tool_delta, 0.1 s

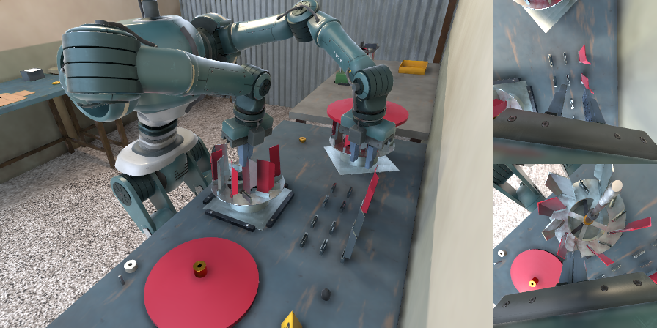R -26 374 628, -13 98 15, 83 2 56, 0. L 268 393 634, 8 99 15, 63 6 -78, 31. Base. Camera 561, -3 52 85, 100 6 0

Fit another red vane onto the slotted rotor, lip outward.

R500500500500500500501 L503518520500504464500 B500500500
